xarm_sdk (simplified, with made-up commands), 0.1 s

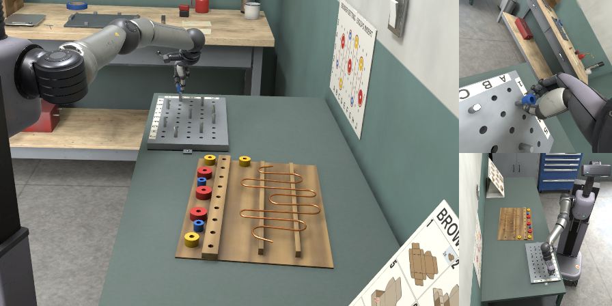R 694 -162 73, 0 0 -100, 78 63 0, 14, tips 13 24 104, 21 51 105, 5 50 105, -8 35 47. Base. Camera -938 -889 689, 86 29 -43, 34 -94 4
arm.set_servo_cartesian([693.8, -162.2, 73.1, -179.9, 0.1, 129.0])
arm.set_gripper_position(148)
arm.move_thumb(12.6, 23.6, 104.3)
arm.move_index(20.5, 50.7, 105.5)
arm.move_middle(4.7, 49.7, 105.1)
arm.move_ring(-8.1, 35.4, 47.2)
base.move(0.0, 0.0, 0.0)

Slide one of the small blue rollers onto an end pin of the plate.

arm.set_servo_cartesian([694.4, -162.2, 66.9, -179.9, 0.1, 129.0])
arm.set_gripper_position(3)
arm.move_thumb(13.7, 35.2, 101.3)
arm.move_index(19.2, 43.7, 103.3)
arm.move_middle(4.6, 45.1, 103.2)
arm.move_ring(-8.0, 34.7, 47.9)
